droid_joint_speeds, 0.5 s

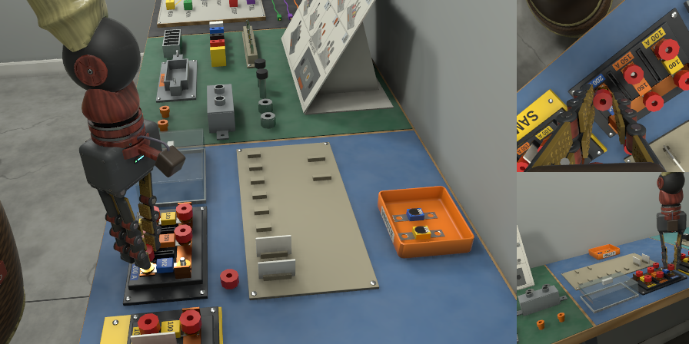R joints -4 4 44 111 -1 21 -153, 432 28 67, 0 0 -100, 38 92 0, 23. Torso joints 302. Camera 696 -511 583, -15 81 -57, 99 15 -4

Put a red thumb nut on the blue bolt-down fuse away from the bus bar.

[0.00, 0.03, 0.02, -0.02, 0.00, -0.03, 0.00, 0.86, 0.000]
